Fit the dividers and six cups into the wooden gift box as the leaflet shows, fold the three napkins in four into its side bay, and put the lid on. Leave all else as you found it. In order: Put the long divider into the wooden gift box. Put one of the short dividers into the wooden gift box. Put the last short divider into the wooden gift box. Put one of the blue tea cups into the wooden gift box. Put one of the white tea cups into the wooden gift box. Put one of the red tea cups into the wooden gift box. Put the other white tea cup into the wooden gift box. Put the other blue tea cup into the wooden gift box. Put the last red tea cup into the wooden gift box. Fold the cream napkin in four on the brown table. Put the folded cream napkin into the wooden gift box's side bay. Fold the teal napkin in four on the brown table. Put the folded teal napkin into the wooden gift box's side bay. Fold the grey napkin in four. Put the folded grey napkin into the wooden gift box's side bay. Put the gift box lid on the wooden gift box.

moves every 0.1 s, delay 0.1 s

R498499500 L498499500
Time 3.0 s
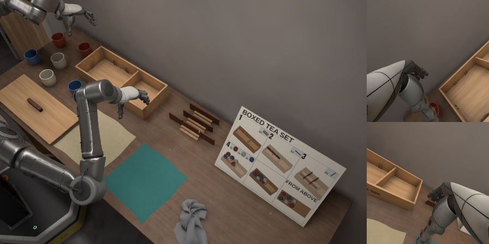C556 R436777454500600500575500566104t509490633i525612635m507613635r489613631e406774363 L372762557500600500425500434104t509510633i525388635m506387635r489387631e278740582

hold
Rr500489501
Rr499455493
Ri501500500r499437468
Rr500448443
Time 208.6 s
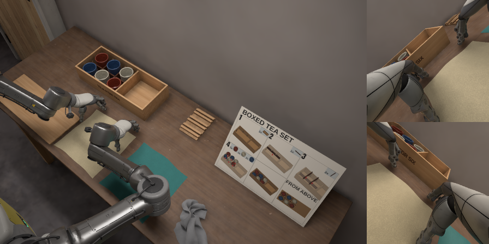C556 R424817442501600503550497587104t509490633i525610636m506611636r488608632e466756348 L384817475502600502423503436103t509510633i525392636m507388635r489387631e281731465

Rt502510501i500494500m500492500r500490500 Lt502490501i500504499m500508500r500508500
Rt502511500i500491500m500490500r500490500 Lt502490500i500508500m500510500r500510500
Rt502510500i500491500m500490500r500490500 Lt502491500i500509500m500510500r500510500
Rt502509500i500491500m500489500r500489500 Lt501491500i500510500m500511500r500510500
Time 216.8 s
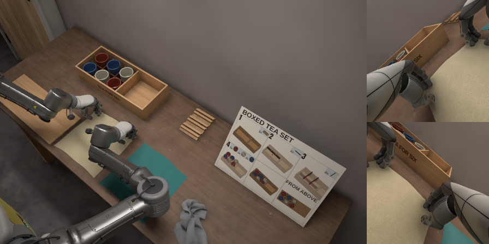C556 R424820442501600503550497587016t516535634i525567635m506568635r488568632e465758348 L384820475502600502423503436018t516466634i525432635m506432635r489433631e282734465

Rt500501500i500499500r500497500 Lt500498500i500502500m500502500r500501500
Rt500508498i500496499m500498500r500497500 Lt500498500i500501500m500501500r500502500
Rt501515495i499491497m500495498r500496500 Lt500493498i499504499m500502499r500502500
Rt500500501i500499500m500499500r501500500 Lt500500501i500501500m500502500r500501500
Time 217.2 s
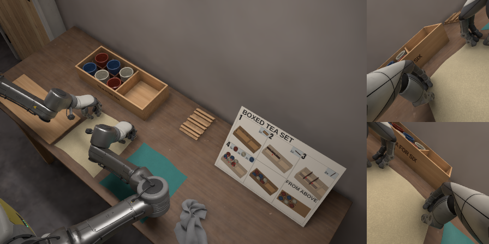C556 R424821442501600502550497587005t517543632i525562634m506565635r488563632e465758348 L384820475502600502423503436010t517461633i524435635m506434635r489436631e282734465

Rt499495501i500503501r501500500 Lt499501500m500500501
Rt499501500i499500500m500499500r500498500 Lt500496499i500502500m500501500r500499500
Rt499495502i500502501m500501501r500501500 Lt500502501i500501501m500501501
Rt500503500i500498500m500499500r500498500 Lt500496499i500502499m500501499r500503500
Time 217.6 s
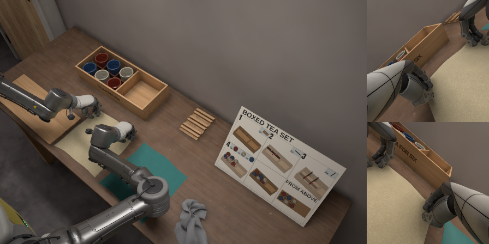C556 R424821442502600503550497587005t517543633i524563634m506565635r489562632e465758348 L384820475502600502423503436006t517458633i524437635m506435635r489436631e282734465

Rt500510497i500494499m500497499r500498500 Lt499505501i500499500m500501500r500499500
Rt501515494i499490497m500495498r500497500 Lt500498500i500502500r500501500
Rt501513495m500495498r500498500 Lt500493498i500505499m500503499
Rt498490503i501503501m500500501r500502500 Lt500501501i500501501m500502501
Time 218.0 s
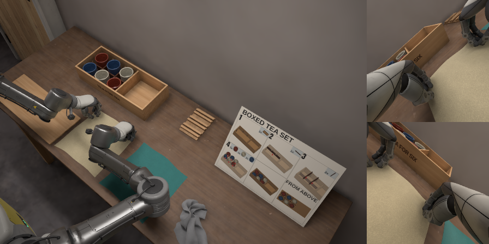C556 R424821442501600503550497587000t519550631i524560634m506560633r489560632e465758348 L384820475502600502423503436003t517458633i524439635m506437635r489437631e282734465

Rm500502502 Lt500499500i500501500m500501500
Rt498492503r500501500 Lt499504502i500499501m500500501r500502500
Rt499499500i500501500r500498500 Lt500501500
Rt500507498i499495499m500498500r500496500 Lt500496498i500503499m500502499r500501500
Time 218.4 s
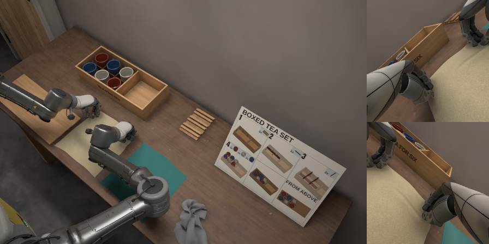C556 R424821442501600503550497587003t517543633i525562635m506562635r489561632e465758348 L384820475502600502423503436004t517459634i525439635m506438635r489438631e282734465

Rt501514495i498491497m500496498r500496500 Lt500501500i501500500m500501500
Rt501515494i498491497m500496498 Lt500501501i500501500m500502500r500502500
Rt501512495m500497499 Lt500500502i500503501m500504501r500505500
Rt499493503i501502501m500502502r500498500 Lt500497500i500505500m500505500r500505500
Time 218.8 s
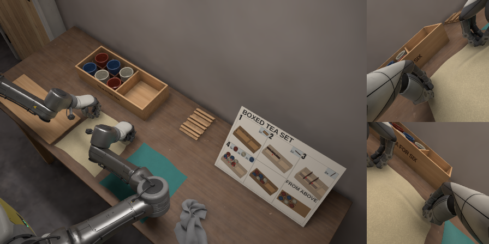C556 R424821442501600503550497587000t519549631i524559634m506558633r489558632e465758348 L384820475502600502423503436002t517459635i525441636m506440636r489441632e282734465

Rt499496503i501498501m500499502r500495500 Lt501495500i500506500m500505500r500506500
Rm500497501r500494500 Lt501495500i500506499m500506500r500506500
Rt500501501i500496500m500496500 Lt501495500m500505500
Rt500502501i500495500m500495500 Lt501494499i499503499m500502499
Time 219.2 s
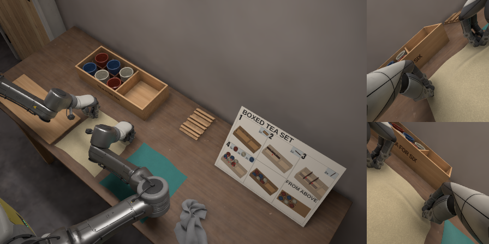C556 R424820442501600503550497587000t518546634i525558636m506556635r489552632e466758348 L384820475502600502423503436000t517456635i526446636m506447636r489448632e282734465

Rt500503500i500494499m500495500 Lt501489497i498507498m500503498
Rt500504500m500497500 Lt502482493i497511496m500505497
Rt501509497i498492497m500497498 Lt503476490i496514494m500507496
Rt502517493i497489496m500496497 Lt503478491m499507497
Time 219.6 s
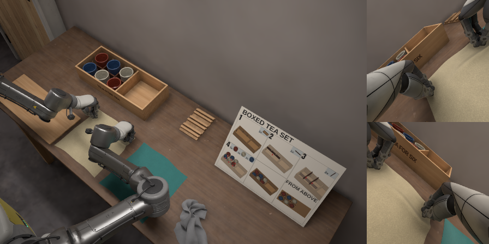C556 R424820442501600503550497587000t518547635i526556636m507553636r489551632e465758348 L384820475502600502423503436000t518453635i526446636m507447635r489449632e282734465

Rt502522490i496486494m499494496 Lt502479491
Rt502521491m499494497 Lt502479491m499506497
Rt502520491 Lt502479491
Rt502520492 Lt500501500i500500499m500497500r500496500
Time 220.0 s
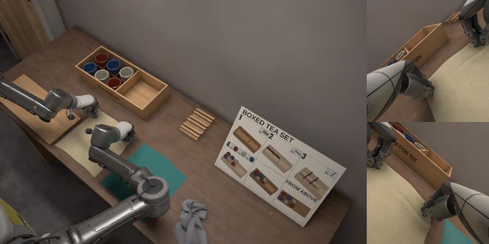C556 R424820442501600503550497587000t518549634i526556636m506552635r489551632e466758348 L384820475502600502423503436000t518453635i525445636m506448635r489449632e282734465

Rt502520492 Lt500502500
Rt502520492 Li500500499
Rt502520492 Lt502492497i499508498m500503499r500503500
Rt502520492 Lt503484494i498512496m500506498
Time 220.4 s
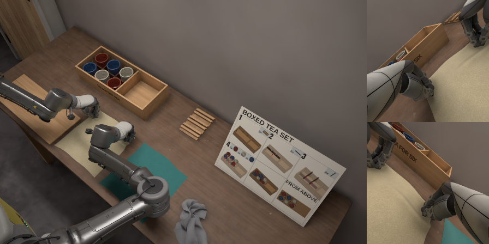C556 R424820442501600503550497587000t518549634i526556636m506552635r489551632e466758348 L384820475502600502423503436000t518454634i526444636m506446635r489446632e282734465

Rt502520492 Lt504479491i496515494m500507497
Rt502520492
Rt502520492 Lt501495498i498502499m500499500r500496500
Rt502520491 Lt500499499i500501499m500498500
Rt502520491 Lt500500499i500501499m500498500
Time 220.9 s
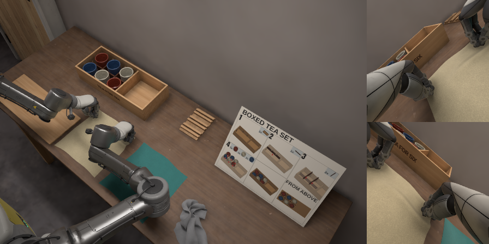C556 R424820442501600503550497587000t518550634i527556636m506552635r489551632e466758348 L384820475502600502423503436000t518454634i525444636m506447635r489446631e282734465

Rt502519491 Lt500498499i500502499
Rt502519492
Rt502519492
Rt502520492
Rt502520492 Lm500501500
Rt502520492
Rt502520492
Rt502520492
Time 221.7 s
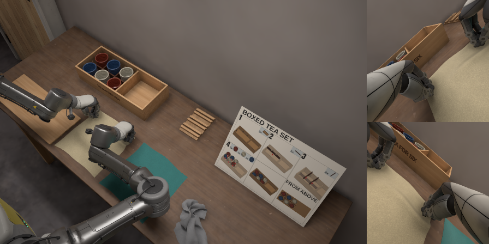C556 R424820442501600503550497587000t518550634i527556636m506552635r489551632e466758348 L384820475502600502423503436000t518454634i526444636m506447635r489445632e282734465

Rt502520492
Rt502520491
Rt502519491
Rt502519491
R500500499t502519492 L500498499
R500498499t502519492 L500497499t501497499
R500495499t502519492 L500495498
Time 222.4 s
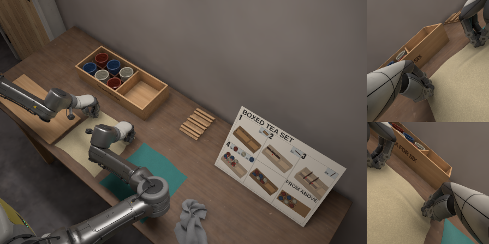C556 R424820442501600503550497587000t518550634i527556636m506552635r489551632e466758348 L384820475502600502423503436000t518454634i526444636m506447635r489445632e282733465

R500491498t502519492i496487495m500496498r500501500 L500494498t500498499m500499500
R500490498t499505497i499498499m501507501r499511502 L500493498t499506501i501494501m500492501r500492501
R500490498t496478502i500519502m501523503r499526503 L500493499t496522502i502480502m500481502r500481501
R499492496t493461501i499534500m501542503r500535500 L500493499t495530500i501468501m500470501r500471500
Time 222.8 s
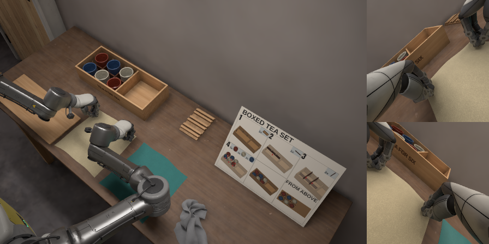C556 R424817442502600503550497587000t518547634i527560637m507561636r488563634e466756348 L384817475502600502423503436008t517461635i527436637m507438636r489436632e281732465

R498495494t494466501i501534500m500530500r500532498 L499493498t496526499i499479499m500479499r500479499
R497497493t496476498i498521497r501518497e501495500 L498495497i498487498m500485499
R496498493m499506497r500508498e501498499 L498497497r500494499
R497499494i498502499e500500500 L498498497t500501500
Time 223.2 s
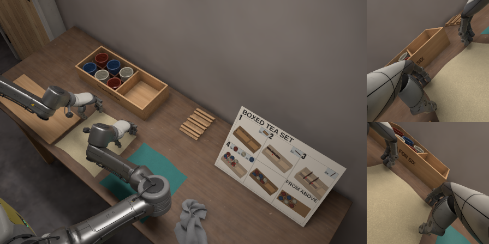C556 R422815440501600503550497587068t512509634i525594635m507592636r489594631e467755348 L383816474502600502423503436057t513487634i526412636m507414636r489414631e281731464

R498500495 L498499497i499500500
Rm500501500
R500499498
hold
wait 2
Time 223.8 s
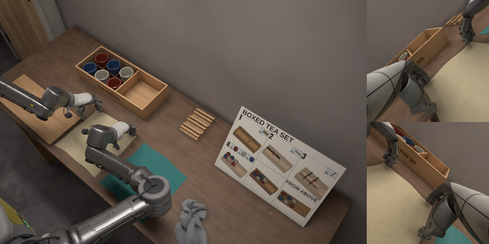C556 R422816439501600503550497587072t511507634i525595635m506595635r488595631e467755347 L383816474502600502423503436058t513486634i525412636m507413636r488412631e280731464

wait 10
R500502500 L501501498
R501504501 L501504498
R501505501 L502505499
R501505501 L502505499
R501505501500500500500 L502505498
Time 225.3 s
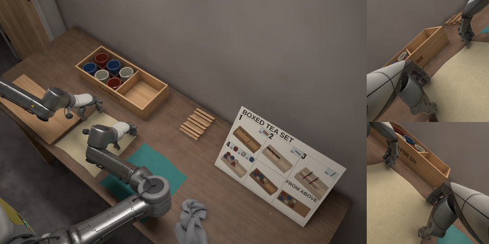C556 R422818440501600502550497587072t511507634i525595635m506595635r488595631e466756348 L383818474502600502423502436058t513486634i525412636m507413636r488411631e281732465

R501505501 L502504498
R500505500 L501503499
R500504499 L500503499
R500502499 L500503499
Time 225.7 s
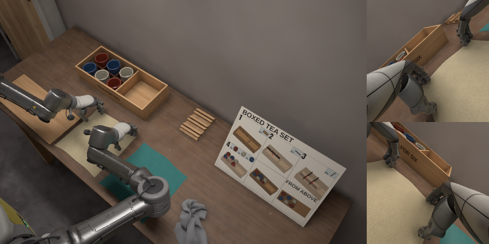C556 R422820440501600502550497587072t511507634i525595635m506595635r488595631e466758348 L384820474502600502423503436058t513486634i525412636m507413636r488411631e282734465

R500502499 L500502499e504498501
Le503497501
Rt500501500
R500502499500500500500
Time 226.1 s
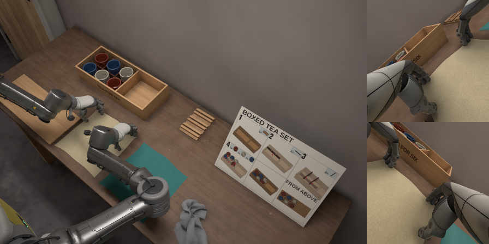C556 R423820440501600502550498587072t511507634i525595635m506595635r488595631e466758348 L384820474502600502423502436058t513486634i525412636m507413636r488411631e283733465

Rt500502500i500498500m500498500r500498500 Lt500498501i500502500m500502500r500502500
Rt500505500m500499500r500495500 Lt500495500r500505500
Rt501513500i500493500m500496500r500495500 Lt501487499i500507499m500504499r500506500
Rt501522499i500489500m500494500r500496500 Lt502479497i499511499m500506499r500505500
